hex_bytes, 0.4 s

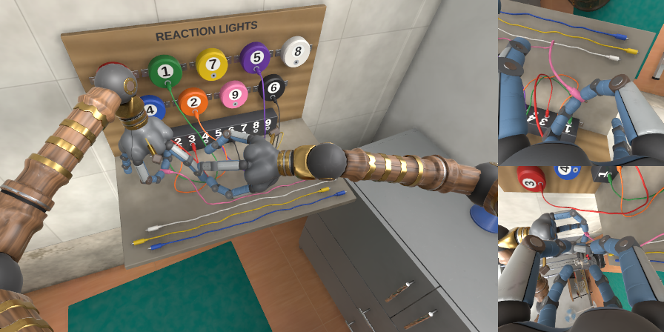R -70 583 489, -91 34 22, 7 66 -75, 55, tips 0 -37 179, 37 0 179, 0 37 179, -37 0 179. L -209 661 522, 19 98 -5, -24 0 -97, 6, tips 0 12 163, 117 0 176, 0 -14 163, -116 0 177. Base. Camera 821, 3 77 64, 100 -4 0

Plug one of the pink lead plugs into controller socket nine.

80E7FEB1B7DC7BC7D8D7F8008A780576D80080080076880088D800800800800800800800800FFF800800800800800800800800800800800800800800800
